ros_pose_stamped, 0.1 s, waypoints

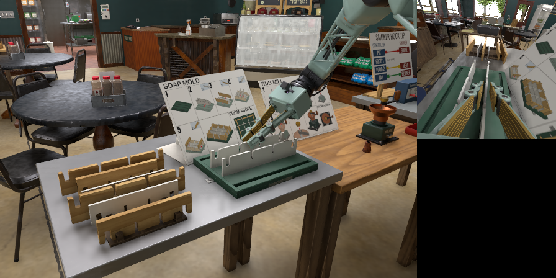R 893 -169 92, 0 83 -56, 100 0 0, 20. Base. Camera 117 481 510, 78 -49 -38, -52 -85 1
pose: {position: {x: 0.8931, y: -0.1686, z: 0.0917}, orientation: {x: -0.624, y: -0.624, z: -0.333, w: 0.332}}
gripper: {position: 0.0200}
base: {forward: 0.0000, left: 0.0000, turn_left: 0.000}

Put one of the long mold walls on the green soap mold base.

pose: {position: {x: 0.8923, y: -0.1642, z: 0.1161}, orientation: {x: -0.624, y: -0.624, z: -0.333, w: 0.332}}
